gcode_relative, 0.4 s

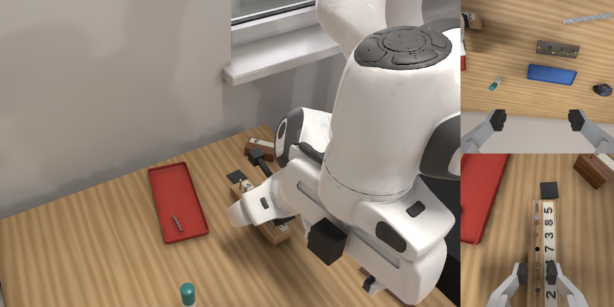R 477 -309 867, -8 -58 -81, -99 13 0, 24. L 616 -22 1116, 0 0 -100, 0 100 0, 80. Camera 913 140 1554, -46 -60 -66, -79 61 0

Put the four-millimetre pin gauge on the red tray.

T1 G91 G1 X-0.3 Y-0.3 Z-7.9
T2 G91 G1 X0.0 Y0.1 Z0.0
